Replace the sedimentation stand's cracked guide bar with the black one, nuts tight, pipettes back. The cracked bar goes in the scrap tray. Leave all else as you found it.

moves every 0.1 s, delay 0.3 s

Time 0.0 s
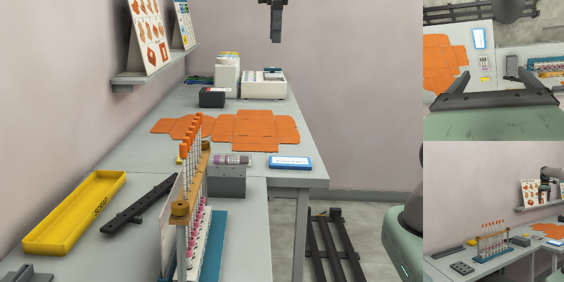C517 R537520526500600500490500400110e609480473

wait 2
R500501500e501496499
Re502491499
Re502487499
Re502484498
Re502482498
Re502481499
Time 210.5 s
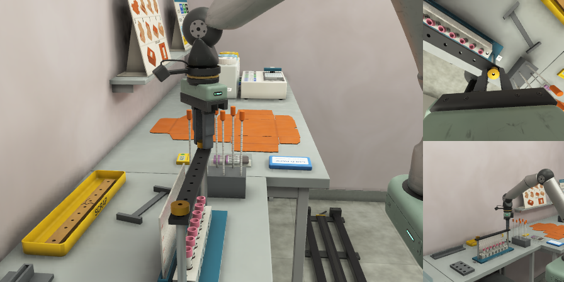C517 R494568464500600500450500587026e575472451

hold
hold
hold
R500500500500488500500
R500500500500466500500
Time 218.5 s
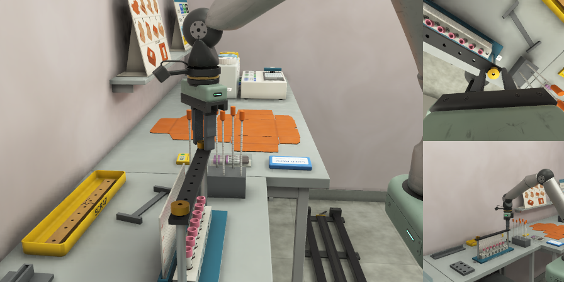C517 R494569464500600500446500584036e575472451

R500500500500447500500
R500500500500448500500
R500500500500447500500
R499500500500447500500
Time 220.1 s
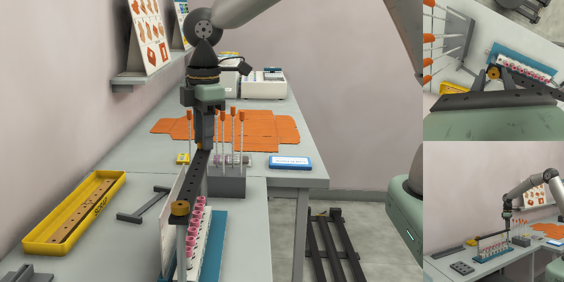C517 R494569464500600500556500417036e575471469

R500500500500448500500
R500500500500447500500
R500501500500447500500
R500501500500447500500
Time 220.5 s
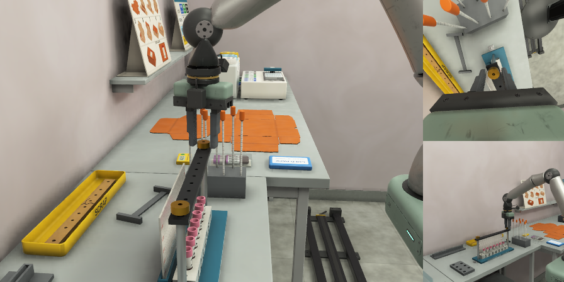C517 R494568464500600500599500483036e575471473

R500500500500447500500
R500500500500449500500
R500500500500466500500
R500500500500487500500
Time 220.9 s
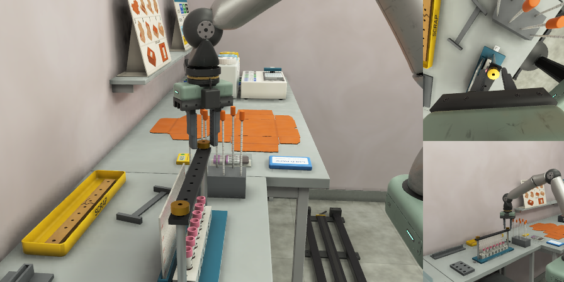C517 R494569464500600500580500560036e575472478

hold
R500500500500500500464
hold
hold
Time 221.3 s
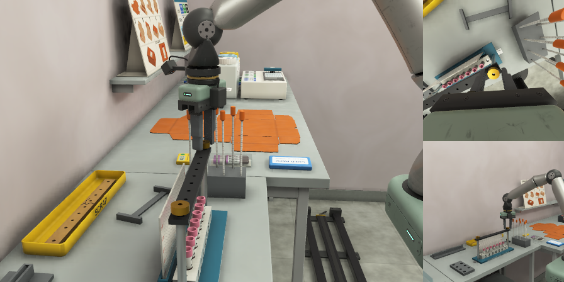C517 R494569464500600500550500587036e575473480

hold
R500500500500502500500
R500500500500519500500
R500500500500541500500
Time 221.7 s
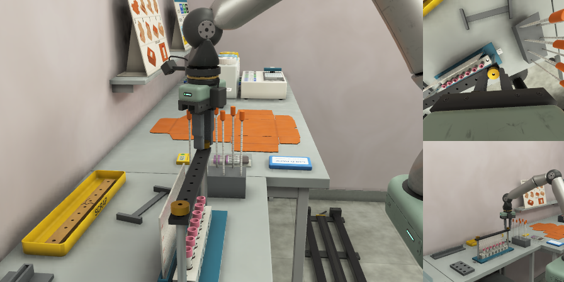C517 R494569464500600500550500587025e575473480

R500500500500552500500
R500500500500555500500
R500500500500555500500
R500500500500555500500
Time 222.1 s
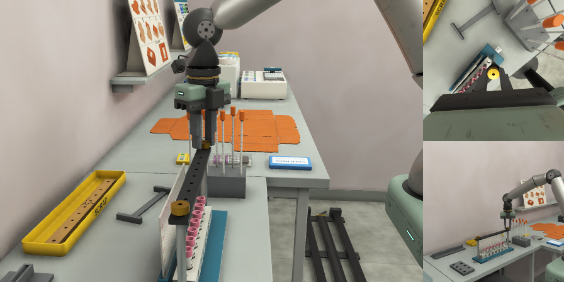C517 R494569464500600500586500551025e575472477

R500500500500555500500
R500500500500555500500
R500500500500555500500
R500500500500555500500
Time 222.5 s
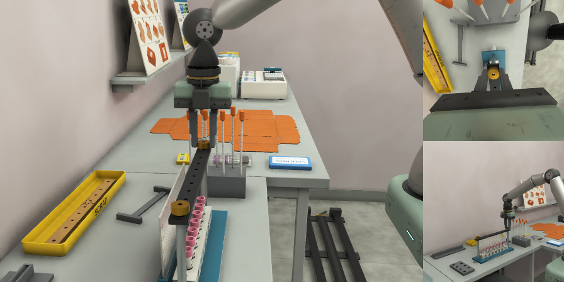C517 R494569464500600500595500470025e575471472

R500500500500555500500
R500500500500554500500
R500500500500555500500
R500500500500555500500
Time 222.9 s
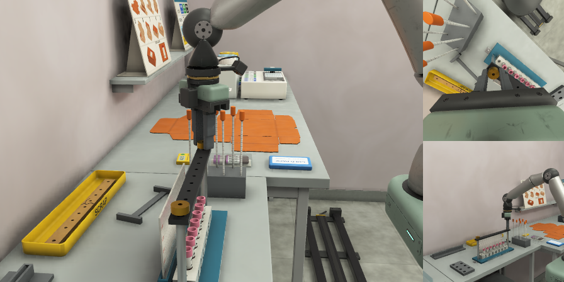C517 R494569464500600500542500409025e575471467

R500500500500555500500
R500500500500555500500
R500500500500555500500
R500500500500555500500
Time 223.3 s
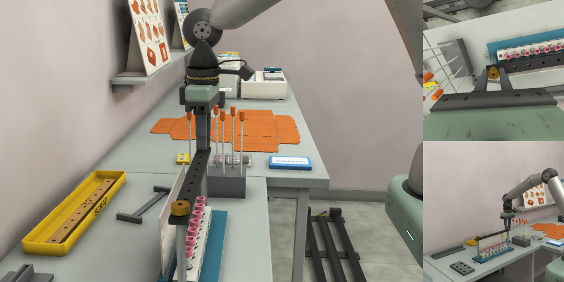C517 R494569464500600500460500408025e575471463

R500500500500555500500
R500500500500554500500
R500500500500542500500
R500500500500528500500
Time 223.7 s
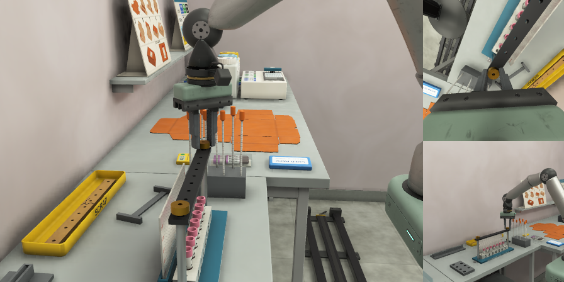C517 R494569464500600500405500468025e575471458

R500499500500520500500
R500499500500519500500
R500499500500519500500
R500499500500519500500
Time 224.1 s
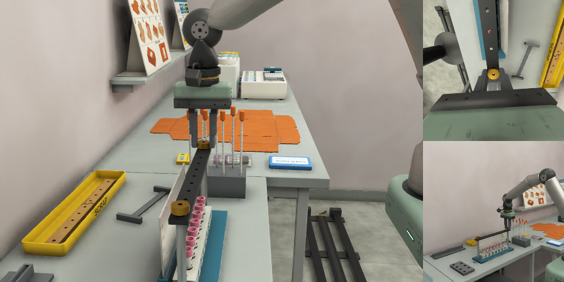C517 R494569464500600500401500516025e575471456

R500500500500513500500
R500500500500506500500
hold
hold
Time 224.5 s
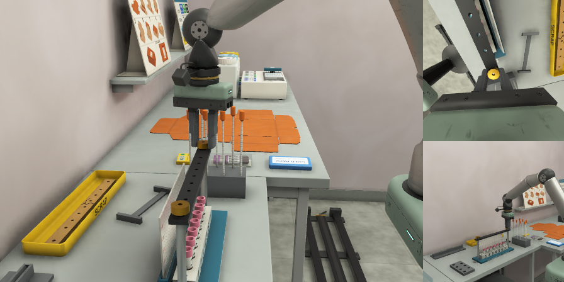C517 R494569464500600500408500538025e575471454

R500500501500502500510
hold
hold
hold
R500498499500498500500
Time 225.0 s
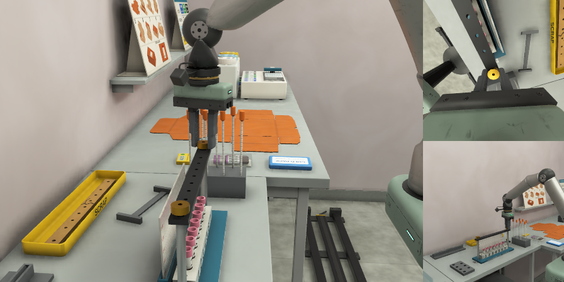C517 R494569464500600500408500540036e575471454

R500494499500490500500
R500488500500479500500
R500481500500464500500
R500475500500453500500
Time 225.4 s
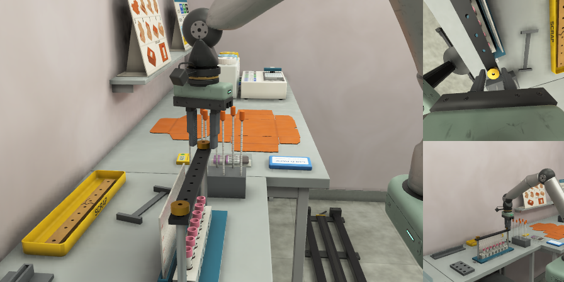C517 R494568464500600500407500537035e575471455

R500473501500448500500
R501476504500446500500
R501483510500445500500
R501491516500445500491
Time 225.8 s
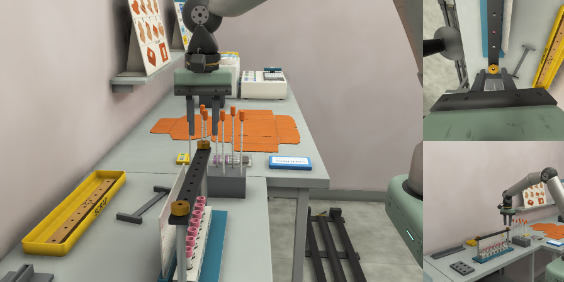C517 R494559464500600500402500480035e579469459

R501497520500445500500
R501499523500445500500
R501500524500445500500
R501501524500445500500
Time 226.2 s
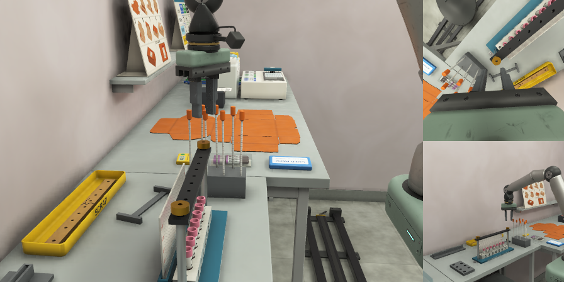C517 R494553469500600500449500414026e581468464

R501501523501445500500
R501500523501444500500
R501500523500444500500
R501501523500447500500
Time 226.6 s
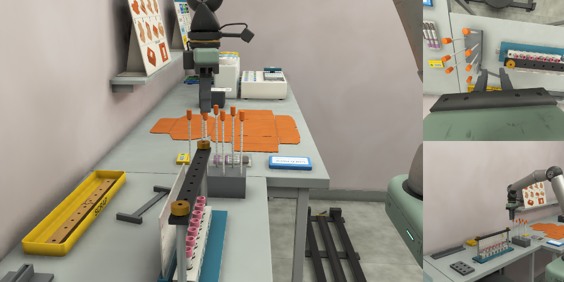C517 R495553480500600500530500405026e581468470

R501501520500453500500
R501500516500461500500
R501500511500473500500
R501500506500485500500
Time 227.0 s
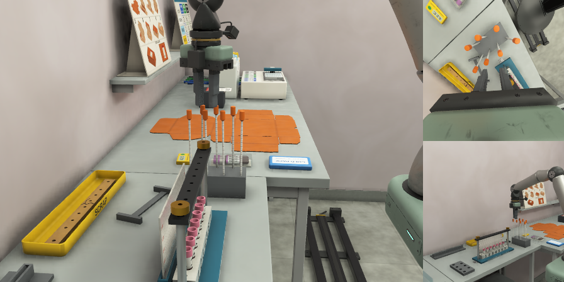C517 R495553490500600500590500456026e581469476

R500500502500494500500
hold
hold
R500504500
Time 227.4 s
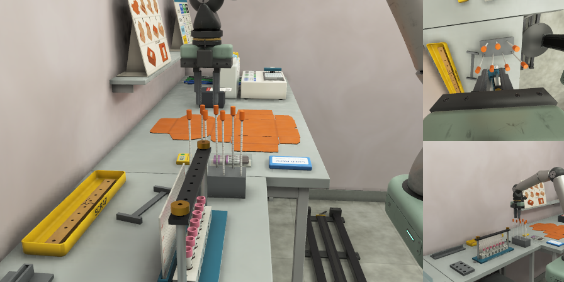C517 R495553494500600500600500490026e581469478

R500509499
R500515499
R500519498
R500516499
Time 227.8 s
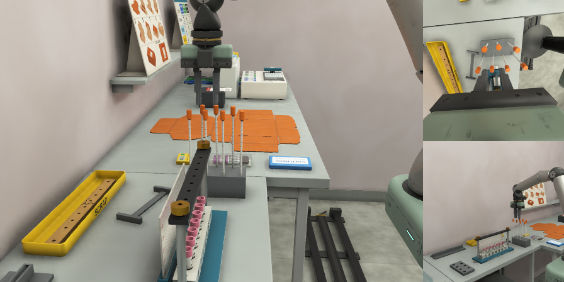C517 R495554494500600500600500491026e580469478

R500511499
R500506500
hold
hold
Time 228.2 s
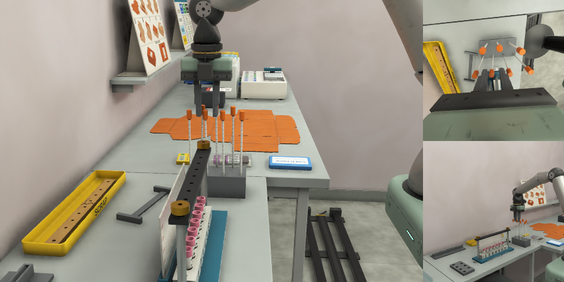C517 R495561493500600500600500491026e578470479

R500499500500500500483
hold
hold
hold
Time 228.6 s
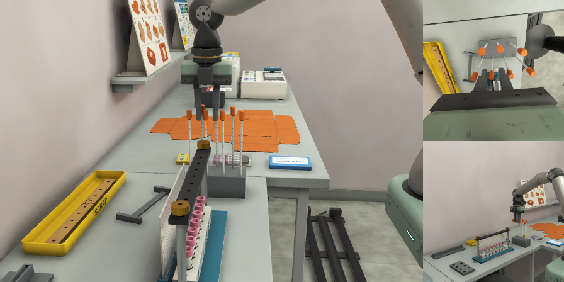C517 R495562493500600500600500490026e578470479

R500499500
R500493500
R500483500
R500469500
R500457499
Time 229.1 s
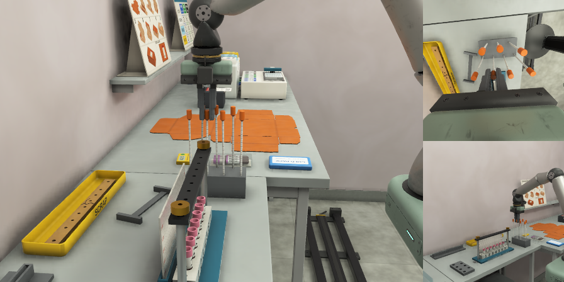C517 R495562493500600500600500491011e579470479

R500452495
R500454490
R499457481
R499460473
